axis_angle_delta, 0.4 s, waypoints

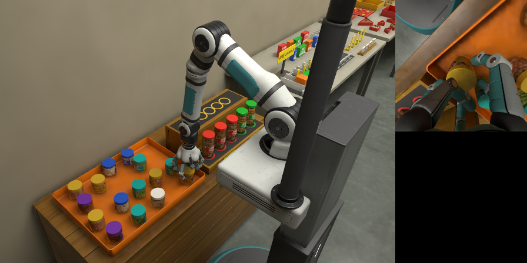R 461 2 68, 0 -1 -100, 100 -5 0, 63, tips 0 28 100, 43 -14 147, 27 36 146, -27 36 146, -43 -14 147. Base. Camera -261 839 1141, 50 -62 -61, -76 -65 4

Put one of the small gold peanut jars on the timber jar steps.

position: 0.0 0.0 0.0; rotation: -0.01 -0.86 0.51 0.1; gripper: 5.1; thumb: 0.0 0.0 0.1; index: -1.1 0.4 0.0; middle: -0.6 -0.8 0.0; ring: 0.6 -0.8 0.0; little: 1.0 0.3 0.0
base: 0.0 0.0 0.0
